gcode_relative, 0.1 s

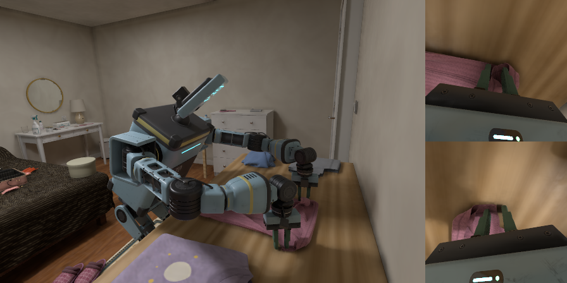R 620 -187 794, 1 0 -100, -89 -46 -1, 25. L 662 166 801, 1 1 -100, 100 9 1, 24. Base. Camera 728 -905 1333, -43 87 -24, 90 43 -4

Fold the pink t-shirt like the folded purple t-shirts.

T1 G91 G1 X-0.1 Y-0.7 Z0.2 A0.1 B0.1 C0.0 S19.0
T2 G91 G1 X-1.8 Y0.3 Z0.1 A0.0 B0.0 C0.0 S17.9
